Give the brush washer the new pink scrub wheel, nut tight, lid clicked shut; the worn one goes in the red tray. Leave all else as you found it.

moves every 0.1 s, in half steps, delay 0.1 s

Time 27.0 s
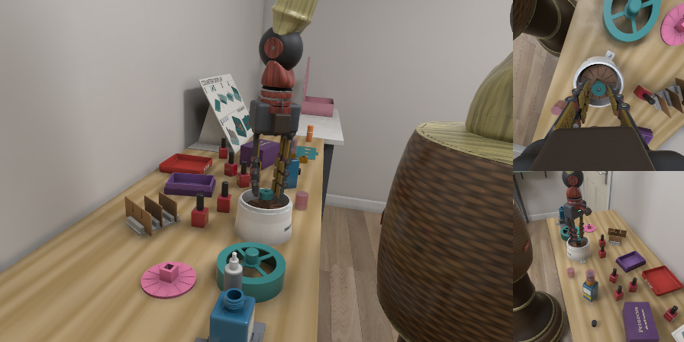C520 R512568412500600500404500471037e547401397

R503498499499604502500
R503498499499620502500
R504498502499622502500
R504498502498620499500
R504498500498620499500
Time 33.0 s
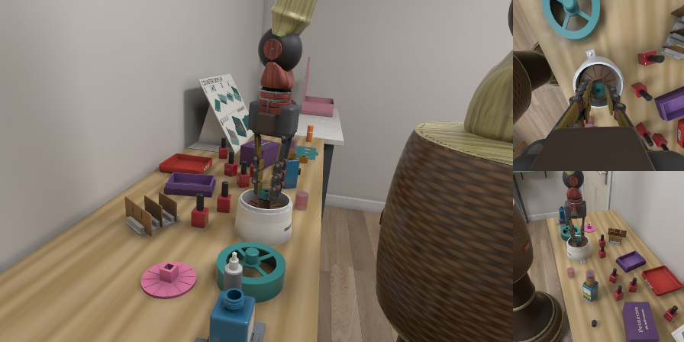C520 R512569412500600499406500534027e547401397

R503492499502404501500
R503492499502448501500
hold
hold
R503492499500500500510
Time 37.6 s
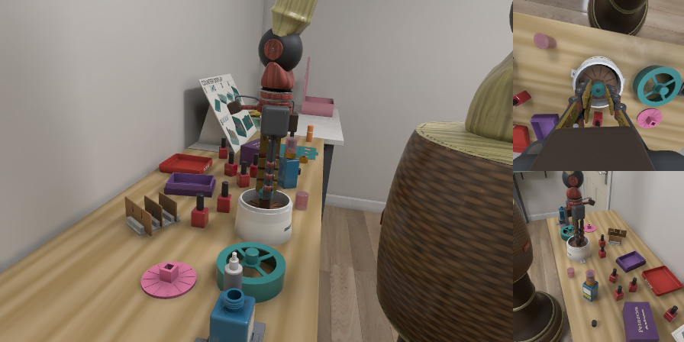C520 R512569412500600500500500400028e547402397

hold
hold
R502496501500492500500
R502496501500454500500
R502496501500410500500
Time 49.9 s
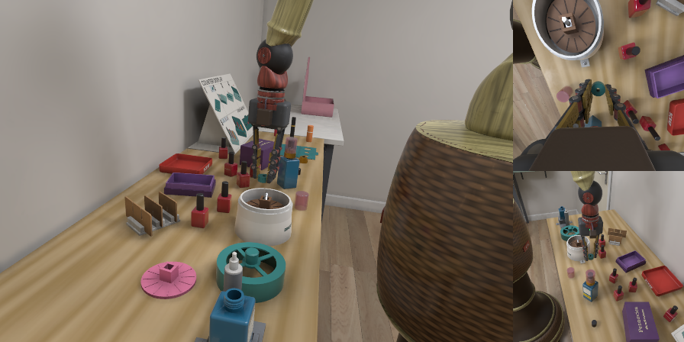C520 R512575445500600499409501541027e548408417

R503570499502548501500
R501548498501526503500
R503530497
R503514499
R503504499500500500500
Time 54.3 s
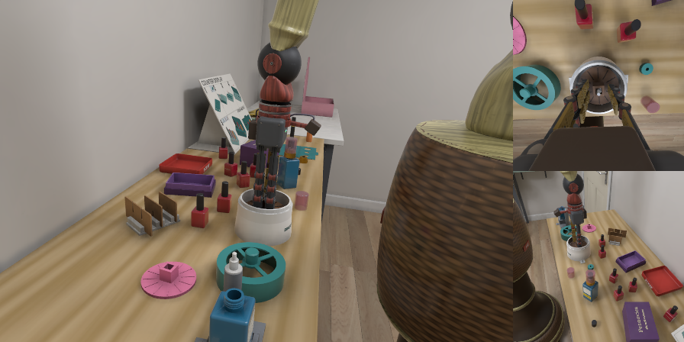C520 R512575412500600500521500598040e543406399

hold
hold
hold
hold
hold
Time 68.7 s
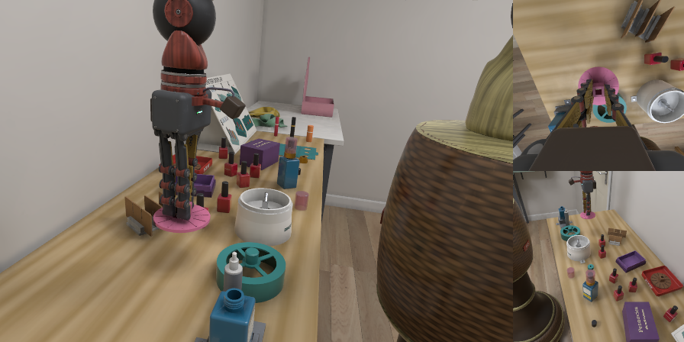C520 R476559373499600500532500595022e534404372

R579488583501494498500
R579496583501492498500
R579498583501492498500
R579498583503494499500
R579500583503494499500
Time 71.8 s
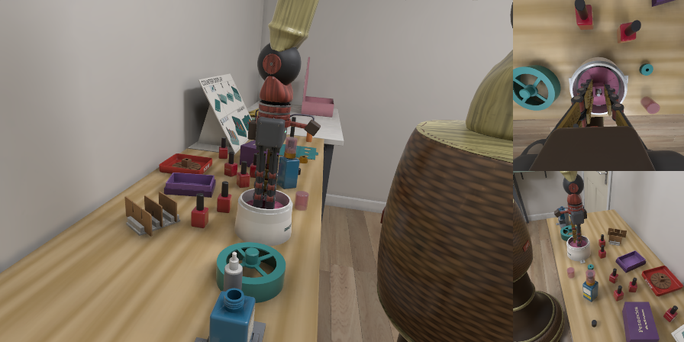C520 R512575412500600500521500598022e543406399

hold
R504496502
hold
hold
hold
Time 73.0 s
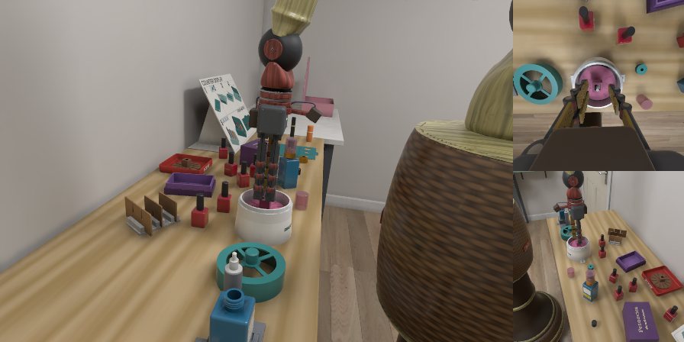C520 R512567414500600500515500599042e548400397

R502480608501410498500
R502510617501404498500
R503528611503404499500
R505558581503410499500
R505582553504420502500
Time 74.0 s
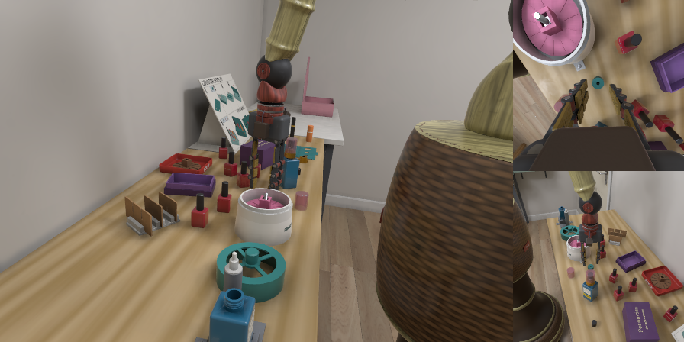C520 R512581445500600499414500550046e545415420

R503498499
hold
hold
hold
R502498501
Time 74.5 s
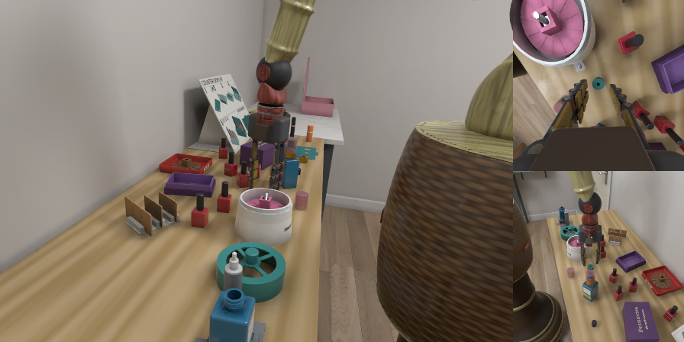C520 R512581445500600500413500550046e545415420

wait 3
R503516499
R503536499
R503544497
R500532500
R503516499
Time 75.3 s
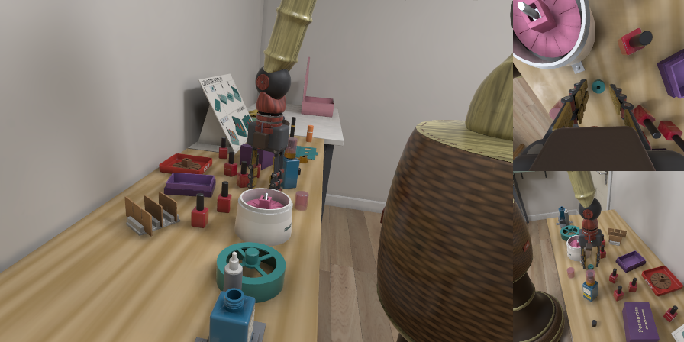C520 R512587445500600499413500550046e542420422

hold
hold
R502496501500500500460
R502498501500500500460
R502498501500500500460
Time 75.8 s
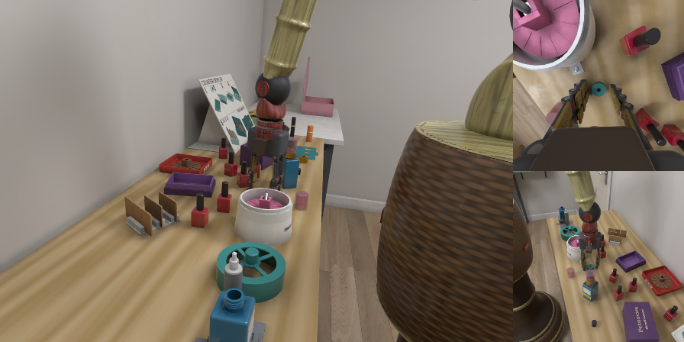C520 R512590445500600500413500550046e541422422

hold
R503496499500500500460
hold
hold
hold
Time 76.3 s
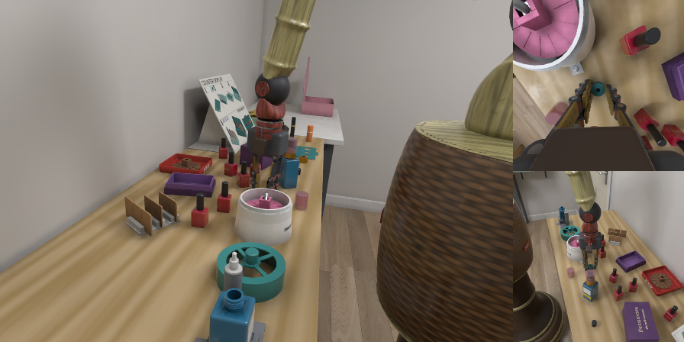C520 R512590445500600500413500550028e541422422

hold
hold
hold
hold
R502472501
R502446501502496501500
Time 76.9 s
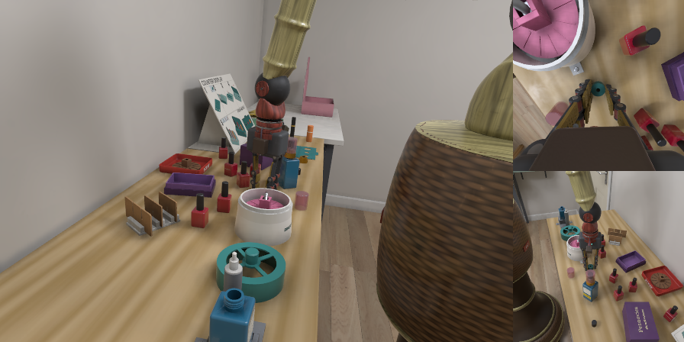C520 R512590445500600500413500550027e541422422

R502412501502476501500
R503398493500452500500
R500390476500432500500
R501402450499420497500
R499430419499414497500
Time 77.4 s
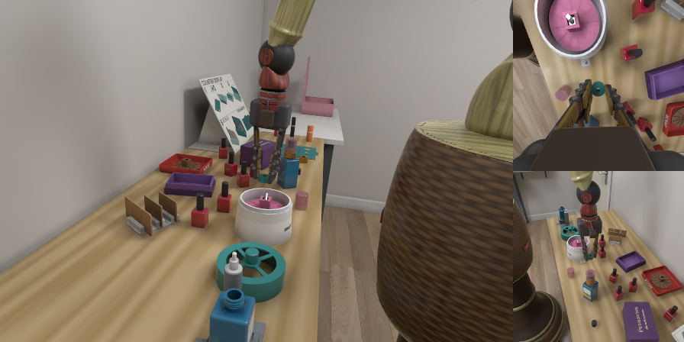C520 R512570443499600501403499524027e550406415

R498460396499412497500
R499486384498412499500
R500500388498418499500
R501518415497432501500
R502528446497448501500
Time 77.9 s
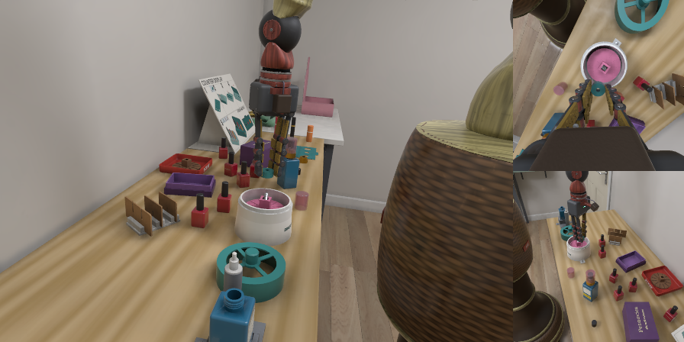C520 R511561420500600501412501453027e552397398

R502524475497470501500
hold
hold
hold
hold
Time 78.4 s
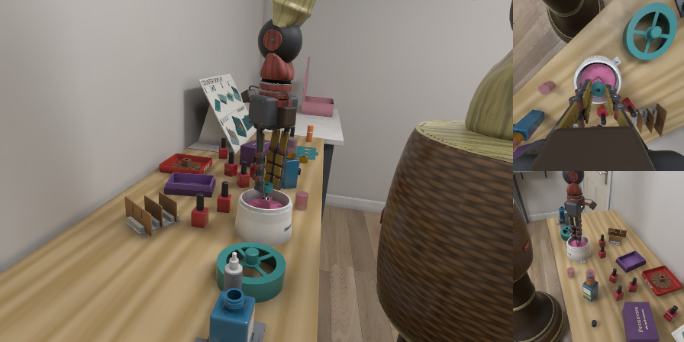C520 R511565413500600500426500433027e549399396

hold
R502502501
R502508501
R504512502
R504512500
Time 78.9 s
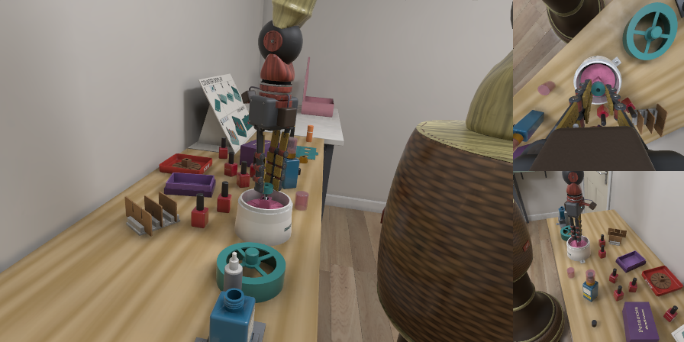C520 R511566412500600500426500433027e549400396

R504514500
R503514499
hold
hold
R502502501500546500500
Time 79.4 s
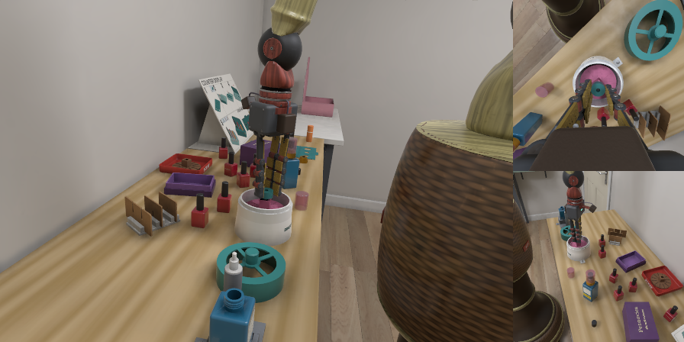C520 R511569412500600500426500433027e547402397

R502502501500592500500
R503502499499618502500
R503502499499622502500
R503502499499622502500
R501502498499622502500
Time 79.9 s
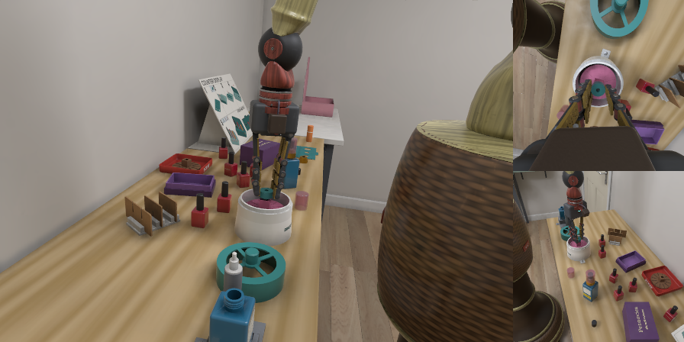C520 R511569413500600500400500497027e547402397

R501502498497622501500
R501502498497622501500
R501502498499622502500
R501502498499622502500
R501502498498622504500
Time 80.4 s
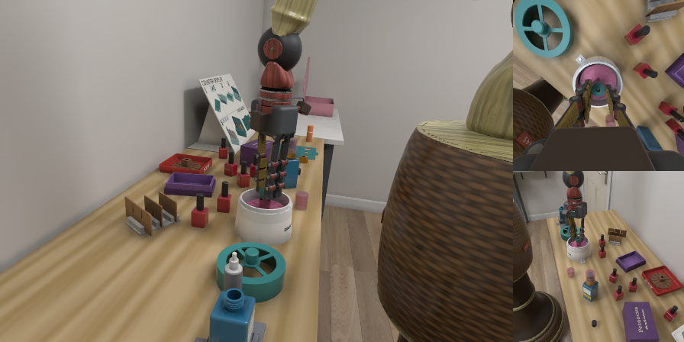C520 R512569413501600501447500585027e547402397

R501502498498622504500
R499500497497622503500
R499500497497622501500
R499500497497622501500
R499500497498622504500
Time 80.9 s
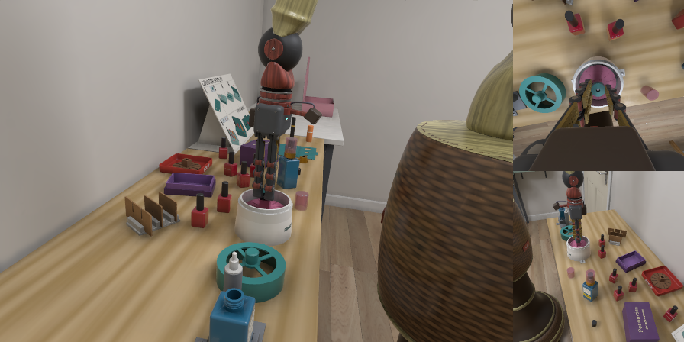C520 R512569413501600501547499588027e547402397

R499500497498622504500
R499500497498622504500
R499500497498622504500
R499500497498622504500
R501500498498622504500
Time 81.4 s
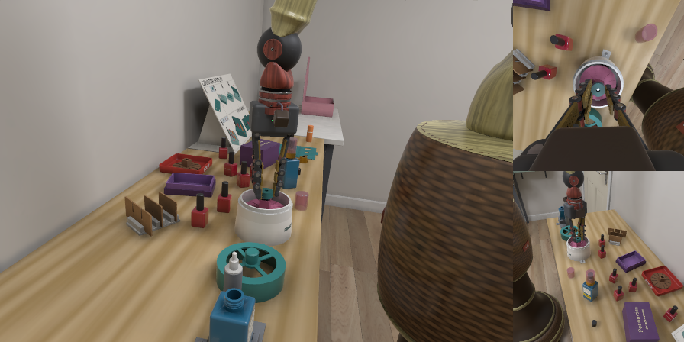C520 R512569412501600501600499504027e546402397

R501500498498622504500
R501500498500622504500
R501500498500614504500
R501500498501576503500
R501498498499534502500
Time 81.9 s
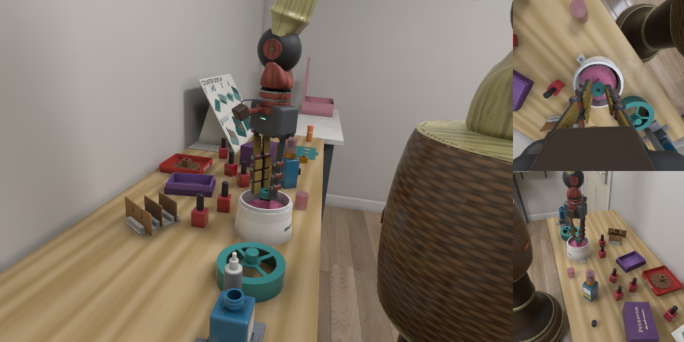C520 R512569412501600500555500417027e547402397

hold
hold
hold
R501498498499500502510
hold
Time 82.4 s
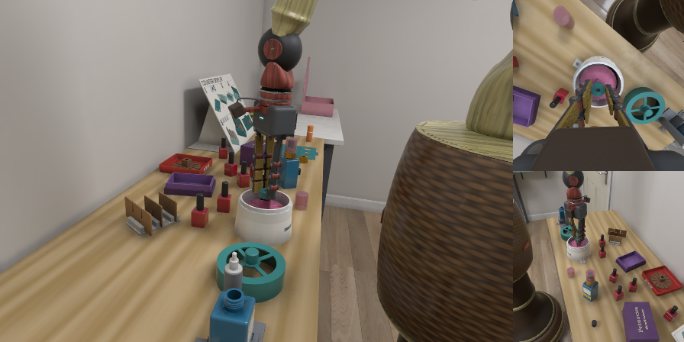C520 R512569412500600500542500409027e547402397

hold
hold
hold
R502498501
hold
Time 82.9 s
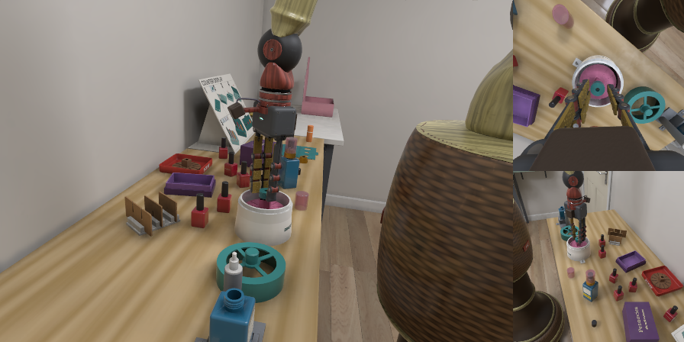C520 R511569412500600500542500409037e547402397

hold
R504496502502476501500
R504496500502432501500
R503496499503394499500
R503496499501380498500
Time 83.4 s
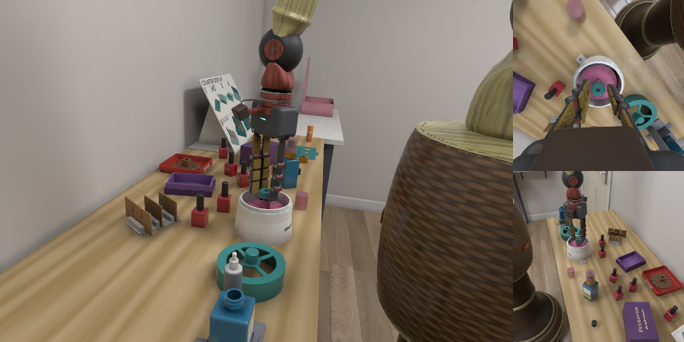C520 R512569412499600500567501426037e547402397

R502498501501380498500
R504498502500380500500
R504498502500380500500
R504496502500380500500
R502496501502380501500
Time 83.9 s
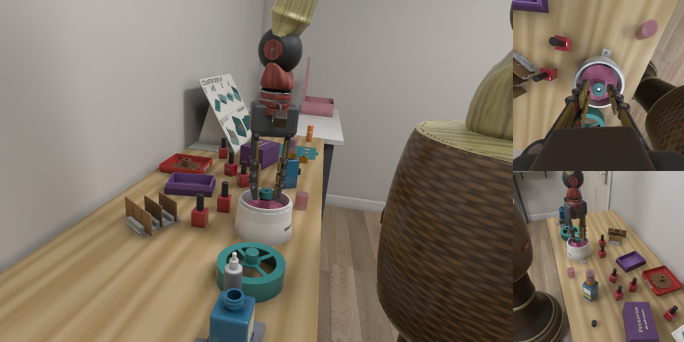C520 R512569412500600500598500520037e547402397

R502496501502380501500
R503496499503378499500
R504496500501378498500
R502498501500380500500
R504498502500380500500
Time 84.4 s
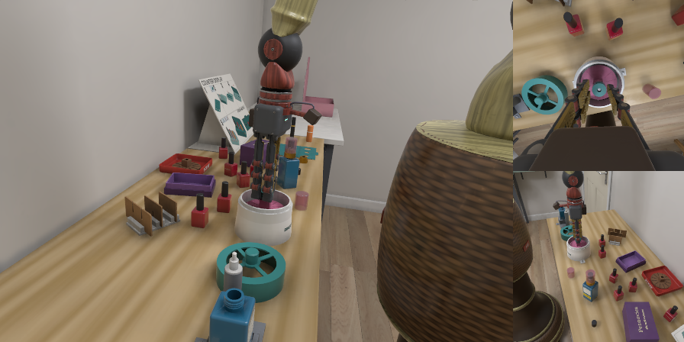C520 R512569412500600500531500595037e547402397

R504498502502380501500
R502496501502380501500
R502496501502380501500
R502496501503380499500
R504496502503380499500
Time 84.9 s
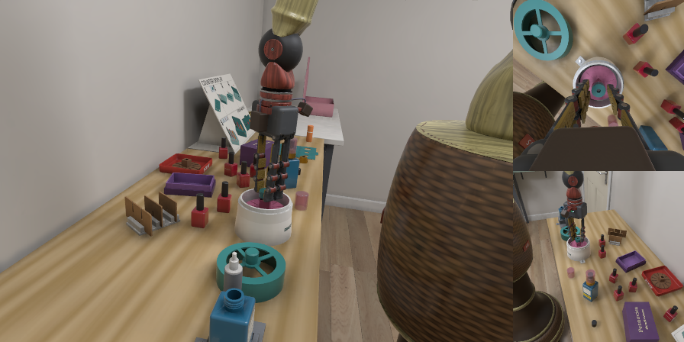C520 R512569412500600500434500575037e547402397

R502496501500380500500
R502496501500380500500
R503498499500380500500
R504498500502378501500
R504496500502378501500
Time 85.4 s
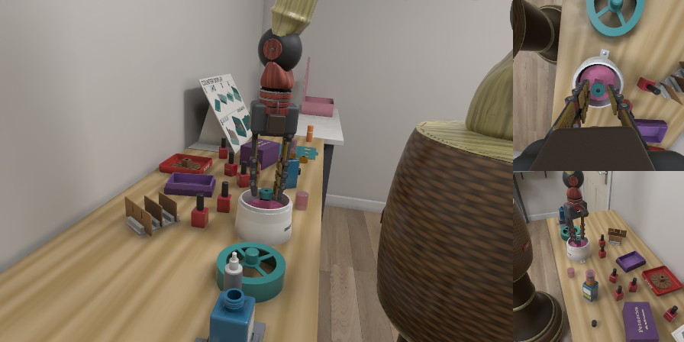C520 R512569412500600500402500481037e547402397

R502496501502404501500
R502496501500450500500
R502498501500486500500
hold
R502496501500500500463
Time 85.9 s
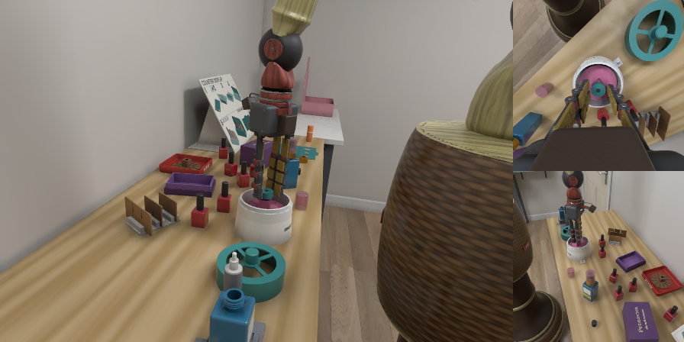C520 R512569412500600500426500433037e547402397

hold
hold
R504498500
hold
hold
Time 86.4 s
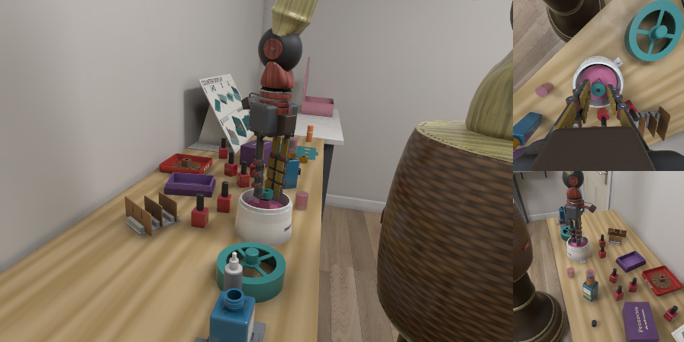C520 R512569412500600500426500433031e547402397

hold
hold
hold
R502496501
R502496501500526500500
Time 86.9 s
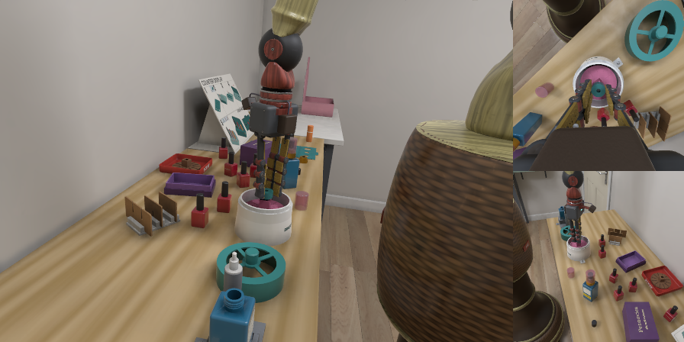C520 R512569412500600500426500433027e547402397

R502496501500570500500
R502496501499604502500
R502496501499618502500
R502496501499620502500
R502496501499622502500
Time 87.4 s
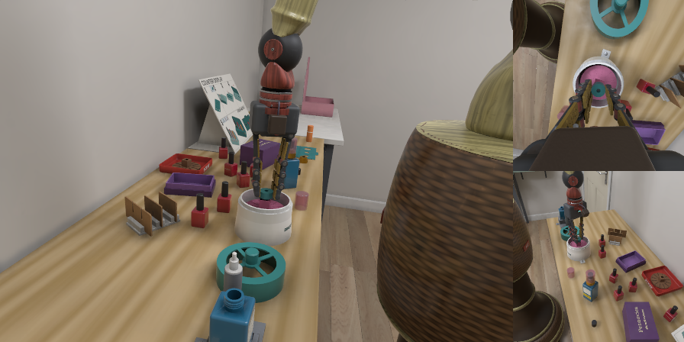C520 R512569412500600500400500498027e547402397

R502496501499622502500
R502496501499620502500
R504496502499620502500
R504496502499620502500
R504496500499620502500
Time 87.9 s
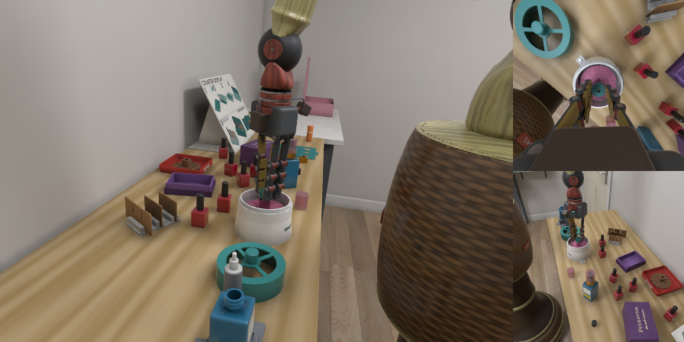C520 R511569412500600500448500585027e547402397

R504496500497620501500
R504496500497622501500
R504496500497622501500
R504496500497620501500
R503496499497620501500
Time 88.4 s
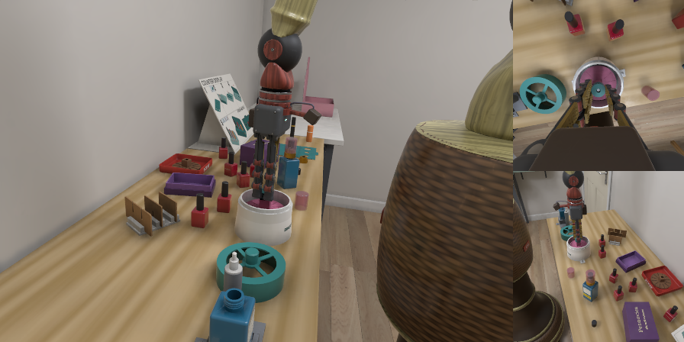C520 R511569413500600501547499588027e547402397

R503496499499622502500
R503496499498622504500
R503496499498620504500
R503496499498620504500
R503496499499620502500
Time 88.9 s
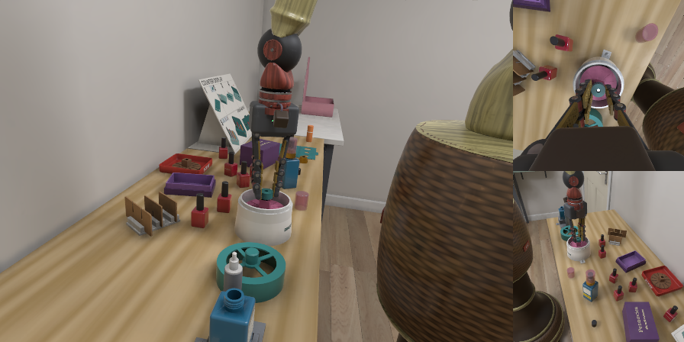C520 R512569413501600500600499504027e547402397

R503496499499622502500
R503496499499620502500
R501496498498620504500
R501496498499596502500
R501496498499552502500
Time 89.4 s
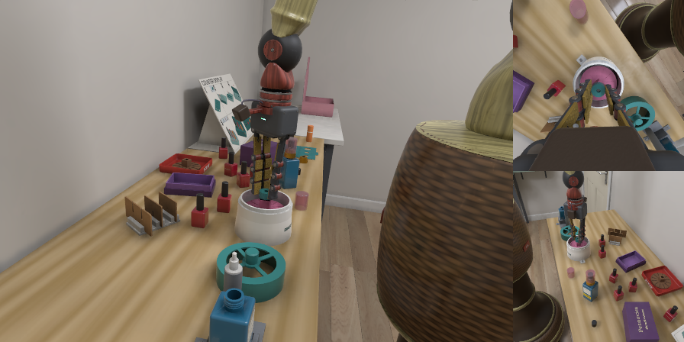C520 R512569413500600500554500416027e547402397

hold
hold
R500496500499500502510
hold
hold
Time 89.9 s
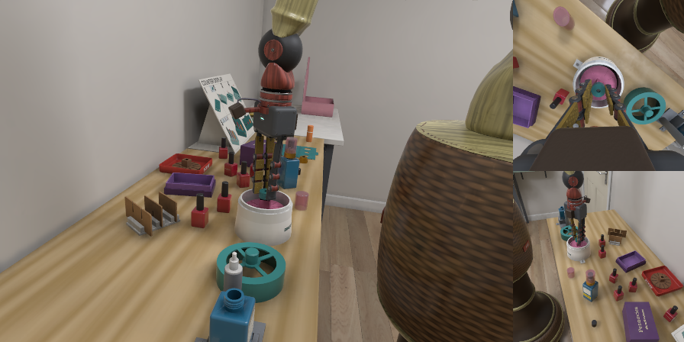C520 R512569412500600500542500409027e547402397

hold
hold
hold
R504498500500492500500
R504498500502454501500
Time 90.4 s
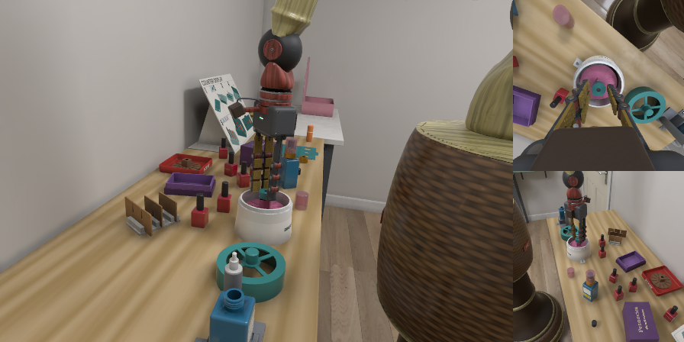C520 R511569412500600500542500409037e547402397

R504496500502410501500
R503496499503384499500
R502496501501380498500
R502498501501380498500
R504498502500380500500
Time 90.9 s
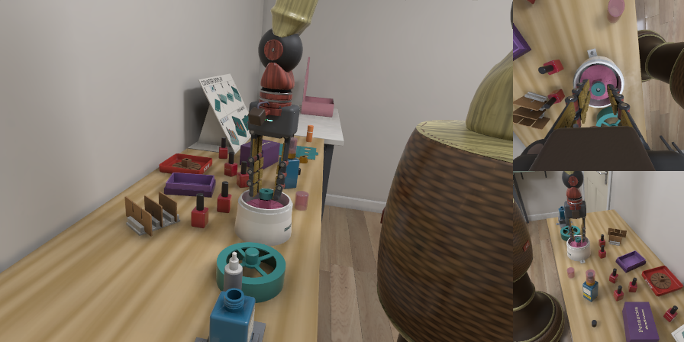C520 R512569412500600500595500469037e547402397

R504498500500380500500
R504496500500380500500
R502496501502380501500
R502496501502378501500
R502496501503378499500
